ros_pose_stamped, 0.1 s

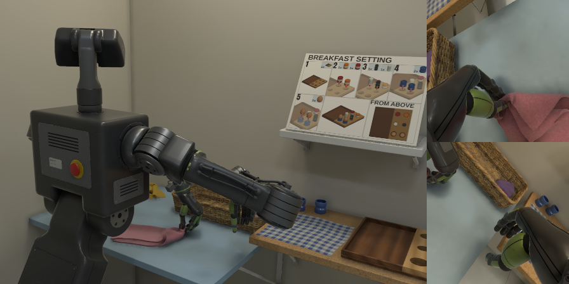R 421 -234 123, 0 1 -100, 96 28 0, 46, tips 15 17 124, 21 77 126, 4 77 125, -12 77 122, -27 79 109. L 458 5 31, -11 25 -96, -34 90 27, 0, tips 17 -36 126, 22 -52 126, 7 -51 127, -12 -47 122, -28 -49 110. Base. Camera -708 -872 707, 81 53 -23, 55 -83 2
right_pose: {position: {x: 0.4214, y: -0.2344, z: 0.1230}, orientation: {x: -0.602, y: -0.799, z: -0.003, w: 0.001}}
right_gripper: {position: 0.0456}
right_thumb: {thumb_x: 0.0151, thumb_y: 0.0166, thumb_z: 0.1244}
right_index: {index_x: 0.0207, index_y: 0.0772, index_z: 0.1256}
right_middle: {middle_x: 0.0037, middle_y: 0.0771, middle_z: 0.1250}
right_ring: {ring_x: -0.0121, ring_y: 0.0770, ring_z: 0.1219}
right_little: {little_x: -0.0272, little_y: 0.0793, little_z: 0.1095}
left_pose: {position: {x: 0.4575, y: 0.0047, z: 0.0314}, orientation: {x: 0.180, y: -0.974, z: -0.134, w: 0.030}}
left_gripper: {position: 0.0003}
left_thumb: {thumb_x: 0.0171, thumb_y: -0.0361, thumb_z: 0.1255}
left_index: {index_x: 0.0216, index_y: -0.0522, index_z: 0.1259}
left_middle: {middle_x: 0.0074, middle_y: -0.0506, middle_z: 0.1268}
left_ring: {ring_x: -0.0125, ring_y: -0.0467, ring_z: 0.1220}
left_little: {little_x: -0.0281, little_y: -0.0485, little_z: 0.1096}
base: {forward: 0.0000, left: 0.0000, turn_left: 0.000}

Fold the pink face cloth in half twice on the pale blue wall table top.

right_pose: {position: {x: 0.4217, y: -0.2345, z: 0.1228}, orientation: {x: -0.601, y: -0.799, z: -0.003, w: 0.001}}
right_gripper: {position: 0.0393}
right_thumb: {thumb_x: 0.0151, thumb_y: 0.0216, thumb_z: 0.1244}
right_index: {index_x: 0.0207, index_y: 0.0722, index_z: 0.1256}
right_middle: {middle_x: 0.0037, middle_y: 0.0721, middle_z: 0.1250}
right_ring: {ring_x: -0.0121, ring_y: 0.0720, ring_z: 0.1219}
right_little: {little_x: -0.0272, little_y: 0.0753, little_z: 0.1095}
left_pose: {position: {x: 0.4583, y: 0.0029, z: 0.0323}, orientation: {x: 0.180, y: -0.974, z: -0.134, w: 0.029}}
left_gripper: {position: 0.0000}
left_thumb: {thumb_x: 0.0202, thumb_y: -0.0752, thumb_z: 0.1049}
left_index: {index_x: 0.0187, index_y: -0.0321, index_z: 0.1160}
left_middle: {middle_x: 0.0048, middle_y: -0.0370, middle_z: 0.1194}
left_ring: {ring_x: -0.0125, ring_y: -0.0466, ring_z: 0.1220}
left_little: {little_x: -0.0281, little_y: -0.0495, little_z: 0.1097}
